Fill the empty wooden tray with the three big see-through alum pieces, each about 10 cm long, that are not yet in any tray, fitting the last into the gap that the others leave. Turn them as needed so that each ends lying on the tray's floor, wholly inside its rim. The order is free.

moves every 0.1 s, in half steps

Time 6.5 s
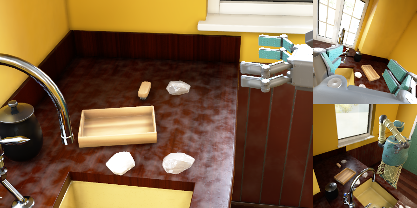C531 R545602460411507544544494590112e622539537

hold
R497508505500500497500
R492520512498498494500
R482540526495494485500
R471562540495492478500
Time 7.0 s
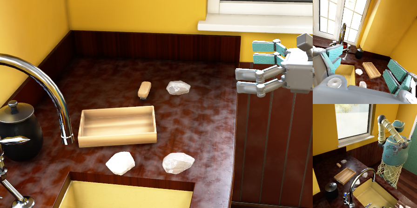C531 R543609464410515541541492591112e618540541

R465578551494490474500
R463582552492488472500
R464584554491488471500
R466584553491490471500
R463584552491490471500
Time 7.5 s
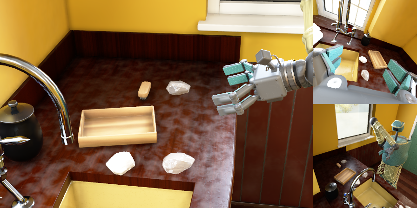C531 R533632478414541530529490595112e604550563

R463582552493488470500
R466582553493488470500
R466582553491490471500
R465582551491490471500
R465584551492488472500
